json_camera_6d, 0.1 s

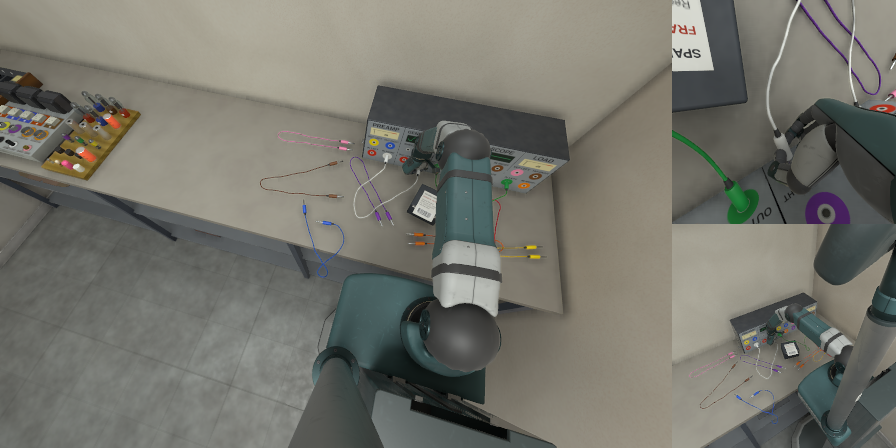R 354 -226 1075, 63 5 77, -76 21 61, 3, tips 18 33 106, 18 58 107, 6 46 62. Base. Camera 1778, 0 -41 -91
{"arm": {"position": [0.354, -0.226, 1.075], "rotation": [0.133, 0.977, -0.167, -0.762, 0.208, 0.613], "gripper": 0.003, "thumb": [0.018, 0.033, 0.106], "index": [0.018, 0.058, 0.107], "middle": [0.006, 0.046, 0.062]}, "base": [0.000, 0.000, 0.000]}

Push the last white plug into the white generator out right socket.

{"arm": {"position": [0.354, -0.226, 1.075], "rotation": [0.133, 0.977, -0.167, -0.763, 0.209, 0.612], "gripper": 0.000, "thumb": [0.019, 0.041, 0.103], "index": [0.020, 0.050, 0.103], "middle": [0.006, 0.046, 0.062]}, "base": [0.000, 0.000, 0.000]}
